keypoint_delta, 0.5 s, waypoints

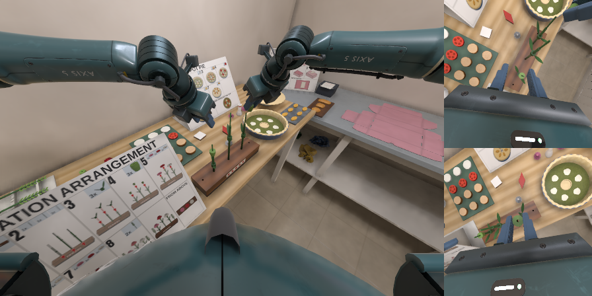R 95 259 450, -25 86 43, 86 0 50, 20. L -53 262 366, 25 86 44, 87 0 -50, 40. Base. Head 0 46. Camera 533, 0 72 70, 100 0 0

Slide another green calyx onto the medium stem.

R504510492510500505494500496 L390477514499500500499500500 B499500500
